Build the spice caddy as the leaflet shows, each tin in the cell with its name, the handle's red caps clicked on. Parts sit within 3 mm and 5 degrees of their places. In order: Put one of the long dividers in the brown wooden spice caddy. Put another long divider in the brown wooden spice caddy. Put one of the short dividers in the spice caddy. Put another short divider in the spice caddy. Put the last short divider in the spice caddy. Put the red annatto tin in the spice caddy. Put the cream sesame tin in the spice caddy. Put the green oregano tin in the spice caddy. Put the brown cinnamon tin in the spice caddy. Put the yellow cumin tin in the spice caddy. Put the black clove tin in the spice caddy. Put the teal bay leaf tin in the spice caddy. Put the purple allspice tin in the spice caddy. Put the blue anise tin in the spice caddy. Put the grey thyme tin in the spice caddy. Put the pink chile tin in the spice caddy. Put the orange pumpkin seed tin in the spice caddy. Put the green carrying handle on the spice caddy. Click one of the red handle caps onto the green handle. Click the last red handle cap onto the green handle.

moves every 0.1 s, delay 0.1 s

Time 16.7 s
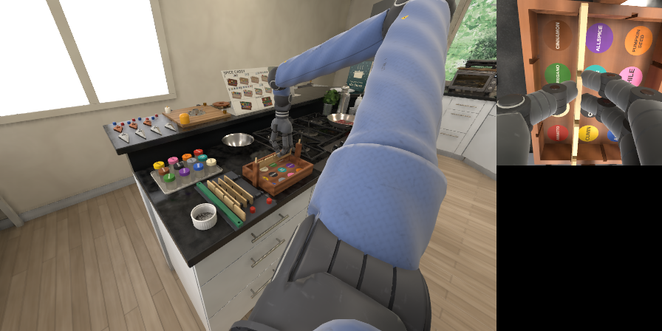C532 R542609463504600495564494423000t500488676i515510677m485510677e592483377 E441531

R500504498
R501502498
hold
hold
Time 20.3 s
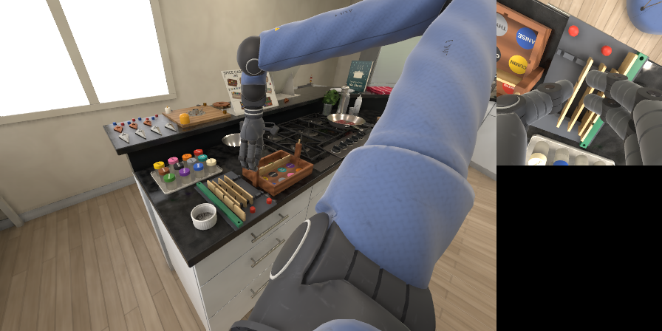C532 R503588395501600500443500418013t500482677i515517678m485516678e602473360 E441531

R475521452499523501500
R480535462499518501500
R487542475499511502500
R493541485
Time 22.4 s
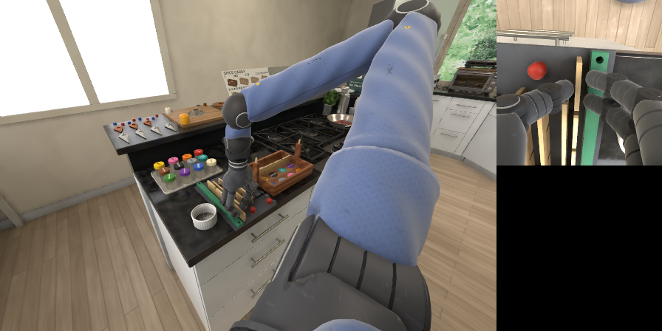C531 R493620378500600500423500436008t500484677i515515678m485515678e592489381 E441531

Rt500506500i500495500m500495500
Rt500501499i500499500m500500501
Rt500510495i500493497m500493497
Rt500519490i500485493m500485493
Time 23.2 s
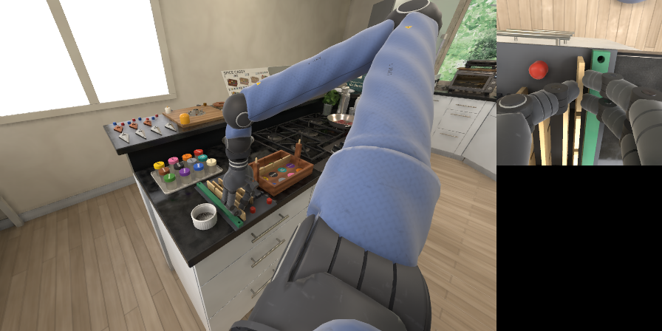C531 R493620379500600500423500436000t500489676i515511677m485512678e592488381 E441531

R500483498
R501474498
R501465499
R500456499
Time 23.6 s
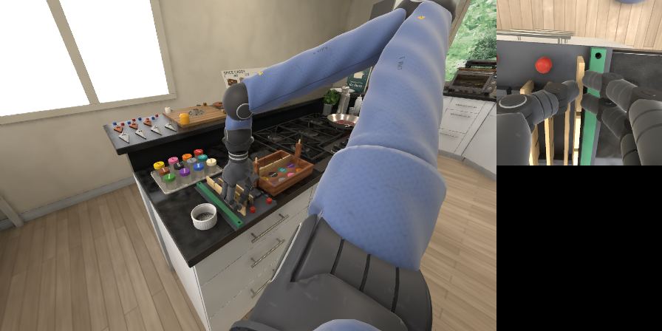C532 R494610378500600500423500436000t500489676i515511677m485512678e595482375 E441531

R500449499
R503444503500498500500
R509444510500495499500
R520457523500489499500e516482468
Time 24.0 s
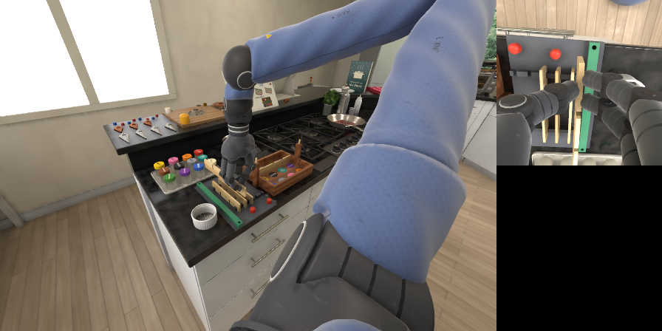C531 R495590380500600501424500435000t500489676i515511677m485512678e598474365 E441531

R530471535500484499500e518490473
R537483543500479499500e517496480
R540490546500476499500e512496484
R540493546500474499500e506494487
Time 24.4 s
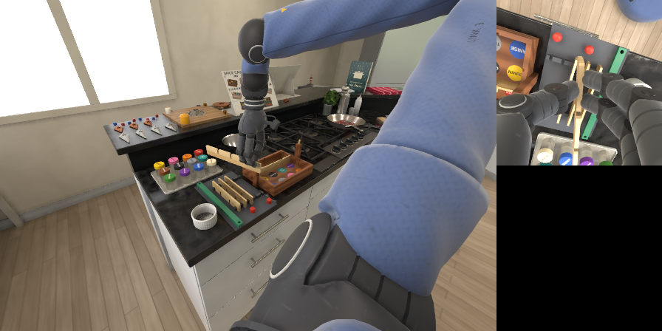C531 R510578398500600499448499415000t500489676i515511677m485512678e606468351 E441531

R540492545500472499500e501492489
R540492545501470499500e496490492
R540493546501469498500
R541493546501469498500
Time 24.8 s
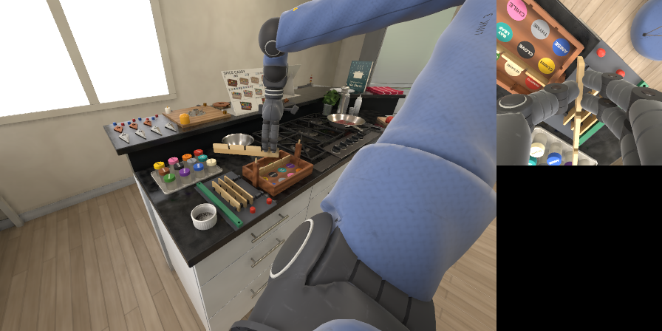C531 R525576415501600497483497401000t500489676i515511677m485512678e607465347 E441531

R541493546500470499500
R541493546500470499500
R541493546500471499500
R541492545500474499500
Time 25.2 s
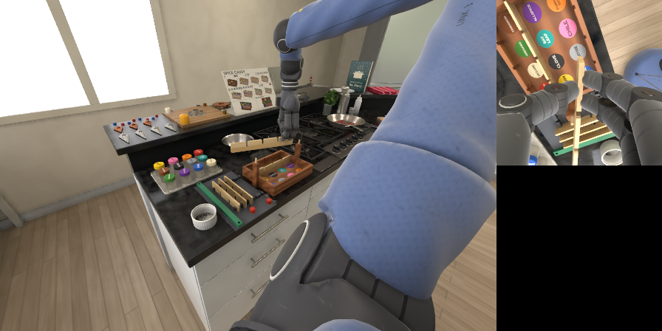C531 R544572438502600495533495406000t500489676i515511677m485512678e598458347 E441531

R541494545501476499500e483502518
R538504543501479499500e492515525
R535518538500483500500e494520529
R524536524500489499500e500524527
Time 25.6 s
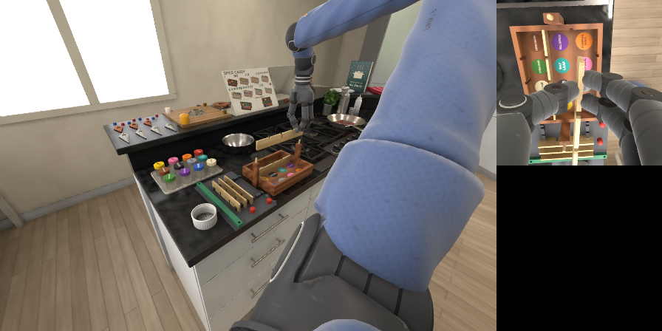C531 R559573454503600495558494419000t500489676i515511677m485512678e594459353 E441531

R510548510e508528523
R503548502e511528520
R501540499e510524516
R500530498501500500500t500524487m500479490e508520513
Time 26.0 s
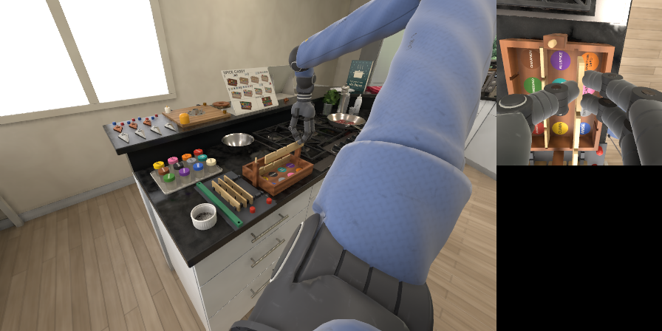C532 R563592459504600495563494423000t500489676i515511677m485512678e596468361 E441531

R500522498e505516511
R500514498
R500508498
hold
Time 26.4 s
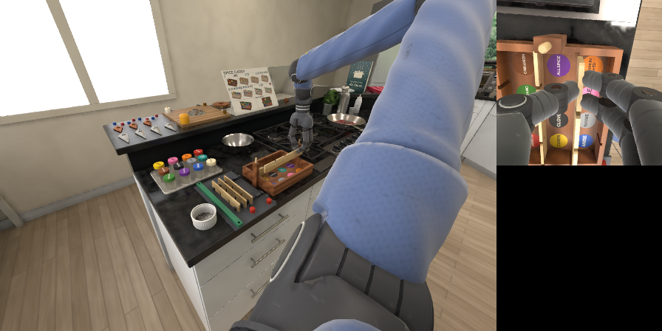C532 R563602459504600495564494423000t500489676i515511677m485511678e598474365 E441531

hold
hold
R500502499
R500505500499500501500
R499506500498501501500
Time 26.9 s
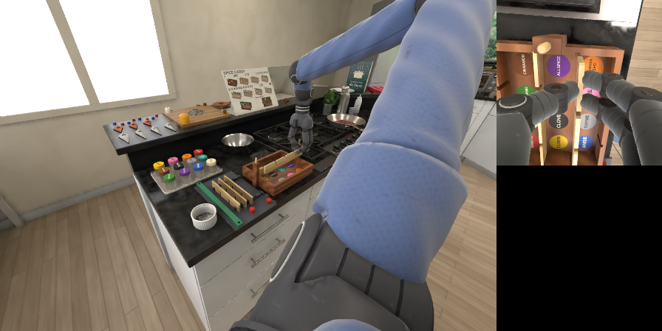C532 R563603459504600495564494423000t500489676i515511677m485511678e599475366 E441531

R499507499
R499509499500500501500
R500510498
R501507498
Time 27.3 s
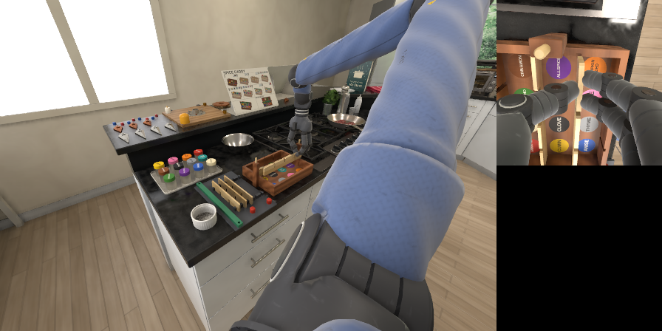C532 R563607459503600494563494423000t500489676i515511677m485511678e599478367 E441531

R501505498
R500505499
R500505499
R500503498
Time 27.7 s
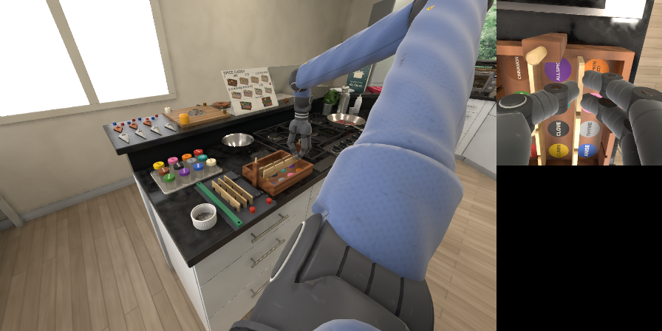C532 R563610459502600494563494423000t500489676i515511677m485511678e599479368 E441531

hold
hold
hold
R500505499500500499500
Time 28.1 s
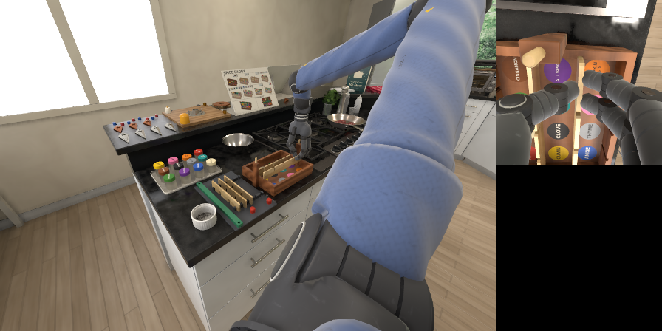C532 R562611459502600494563494423000t500489676i515511677m485511678e600480368 E441531

R500512499501500499500
R500515499
R501514498
R501510498
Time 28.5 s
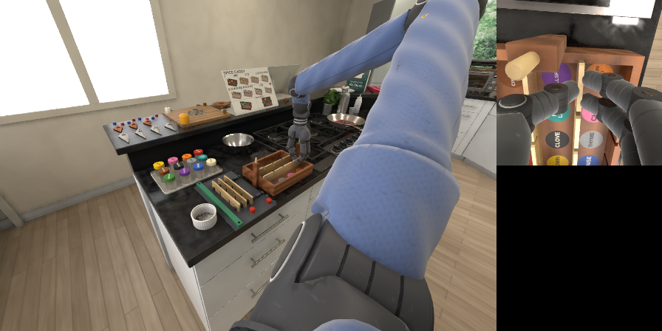C532 R563618459504600495563494423000t500489676i515511677m485511678e600483370 E441531

R500505498
R500501498
hold
hold
Rt500518491i500485494m500484492
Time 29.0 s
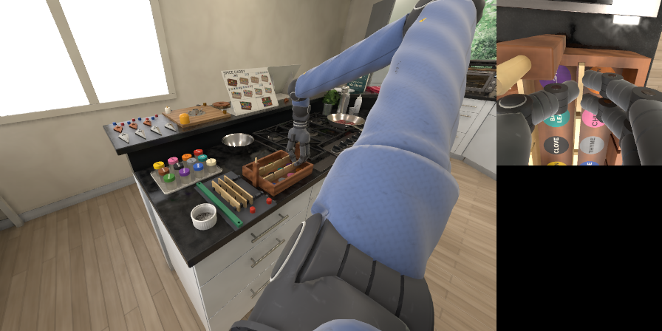C532 R563619459503600495563494423000t500489676i515511677m485511678e600484371 E441531

R500498499t500506497i500495498m500494497
Rt500499500i500501500m500501500
R500497499t500498500i500502500m500502500
R501491498t500497500i500503500m500503500
R501483498t500497500i500503500m500503500
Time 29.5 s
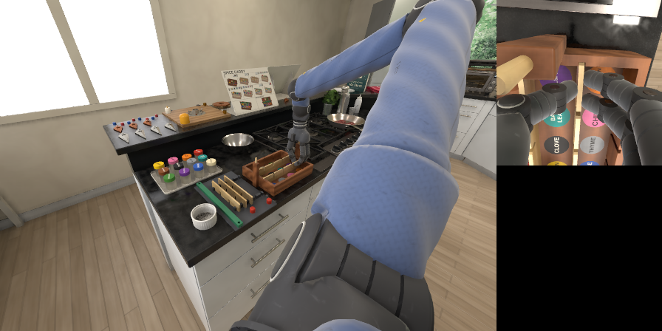C532 R562619459503600495563494423004t500487676i515513678m485513678e600484371 E441531

R499474498
R497466497t500497500
R493459494500498499500m500501500
R487455490500494500500t500498500i500501500
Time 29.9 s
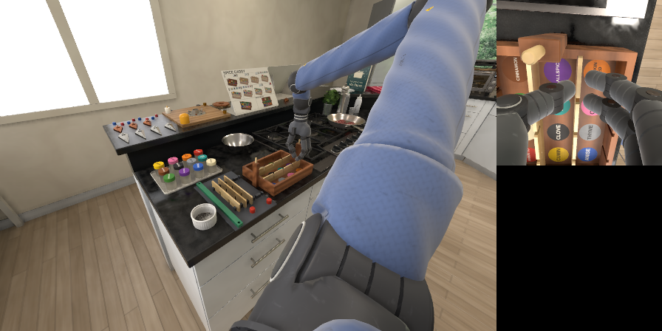C532 R562607459504600495563494423010t500483676i515516678m485516678e598475366 E441531

R476455484500487500500
R466460476499480501500
R458471471499474501500
R453481468499470501500e487485494
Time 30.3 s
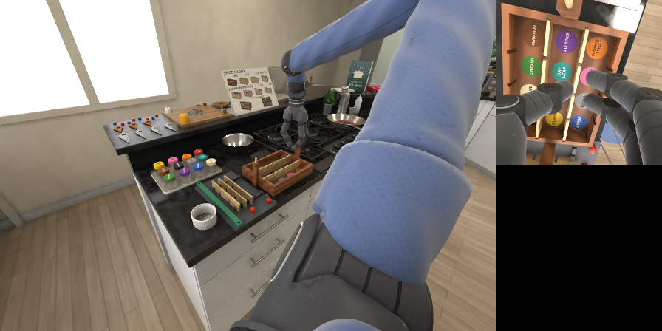C532 R552591453504600496576494436012t500482676i515517678m485517678e594466360 E441531

R451489467499468502500e488489497
R451494467499466502500e496498501
R450495466499464502500e501506506
R450495466499464503500
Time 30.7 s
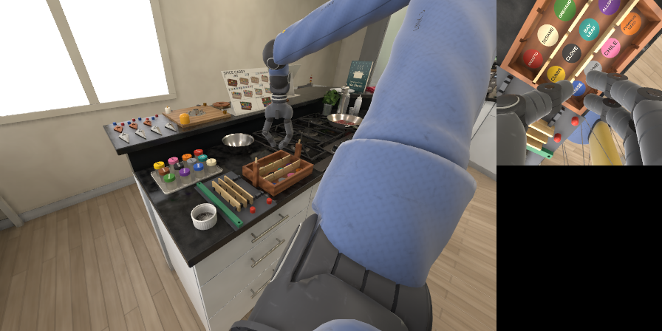C531 R531586440505600497597494478012t500482676i515517678m485517678e590459357 E441531

R450496465500466503500e500509511
R450499465500467503500e502514515
R452508467500469503500e495512517
R455519470500472503500
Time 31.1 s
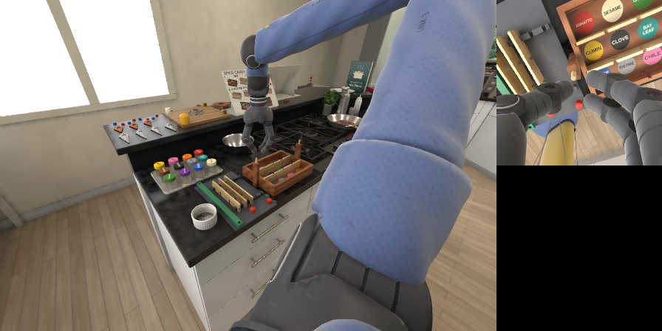C531 R509585426503600500595497531012t500482676i515517678m485517678e589462360 E441531

R463532475499477503500
R473541481500483502500
R483542487500491502500
R491538492
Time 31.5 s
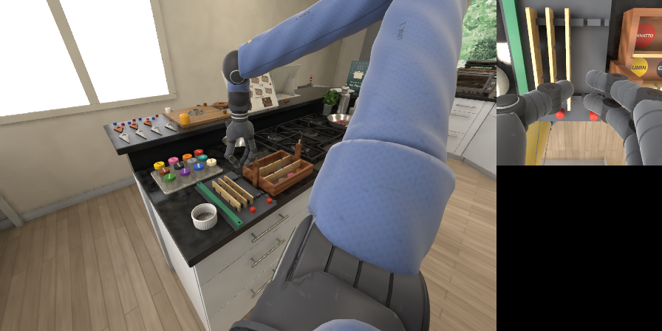C531 R493598415501600500578499562012t500482676i515517678m485517678e583466369 E441531

R496531496
R499524497500500501500
R500515498
R500508498
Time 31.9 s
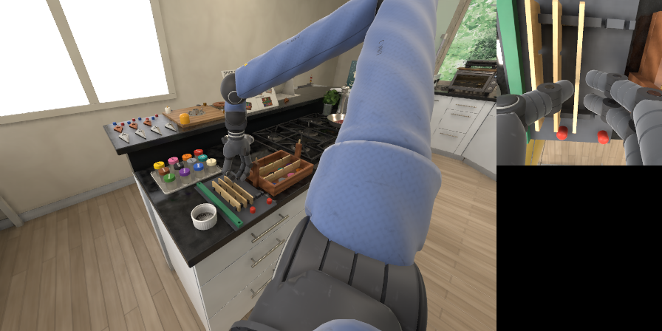C532 R490613413500600500577500564012t500482676i515517678m485517678e581475377 E441531

R500503498
hold
hold
R502509498
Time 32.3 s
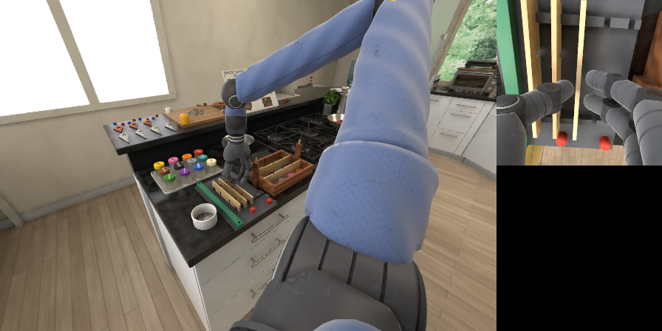C532 R490615413500600500577500564012t500482676i515517678m485517678e581476378 E441531

R503519498
R502515498
hold
hold
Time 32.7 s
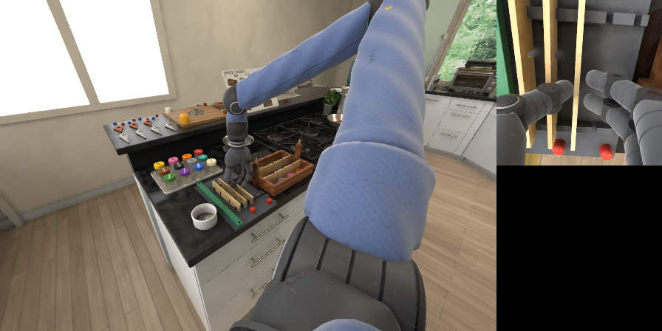C532 R491621413500600500577500564012t500482676i515517678m485517678e581479381 E441531

hold
hold
Rt500504500i500496500m500496500
R499499498t500505500
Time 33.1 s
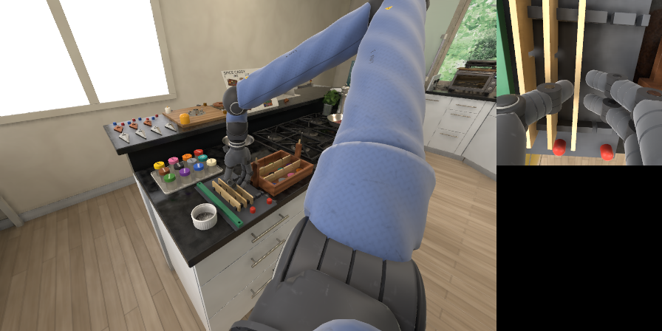C531 R491621413500600500577500564012t500482676i515517678m485517678e581479381 E441531

Ri500495500m500495500
Rt500505500i500495500m500495500
Rt500500501i500495500m500495500
R500497499t500504498i500497499m500497499
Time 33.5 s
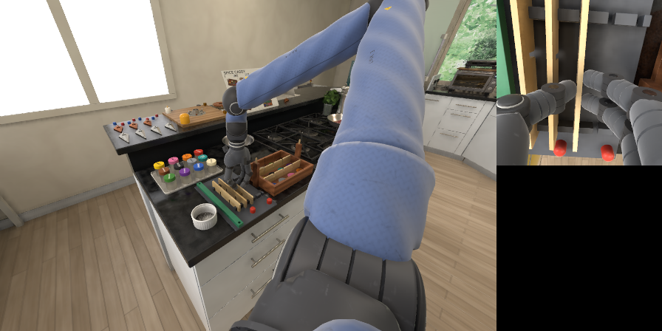C532 R491621413500600500577500564003t500486677i515512678m485512678e580479381 E441531

R500491499t500515493i500490495m500490495
R500483499t500524487i500484492m500484492
R501473499t500526486i500482491m500481491
R502464499i500481491m500481491
